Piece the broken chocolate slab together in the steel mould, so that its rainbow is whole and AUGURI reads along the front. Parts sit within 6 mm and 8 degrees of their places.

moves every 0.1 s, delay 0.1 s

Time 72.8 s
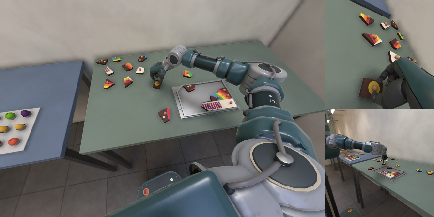C558 R491633380499600499413500550011t515529624i515565626m506543574r490540566l478539560e579572321 E478558

R500503499t500504500i501494500
Rt500504500i501494500
R499500498t500504500
Rt500503499i500496499l501500499
Rt501507498i501492497m500500497r500500497l501500497
hold
Rt501509498i502491498m500500497r500500497
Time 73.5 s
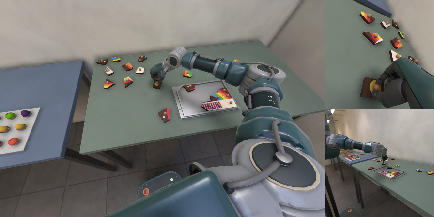C558 R491635380499600499413500550003t515533624i516558626m506543574r490540565l479539559e579573321 E478558

Ri501492498m500500497r500500497l500500498
R501494498m500500497l500500498
R503485498m500500497r500500497l501501498
R514475499500498500500m500500497r500501497l501501498
R532468498500496500500
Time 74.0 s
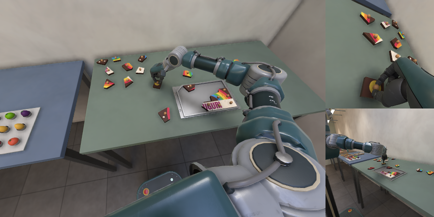C558 R492633380499600499413500550002t515534625i516558626m507544569r490540561l479540555e580572321 E478558

R550472497500493500500m500500497r500501498l500500498
R562484496500492500500
R567496496500490500500
R569500497500490500500m500501499r500501499l500501499
R569500497499490500500
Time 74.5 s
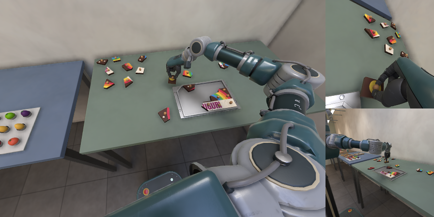C558 R517623380499600500408499540002t515534625i516558626m507544565r490541558l479540553e595566312 E478558

R569499497500490500500
R569499496500490500500
R570499496500490500500
R569500497500491500500
R569500497500491500500e505494494
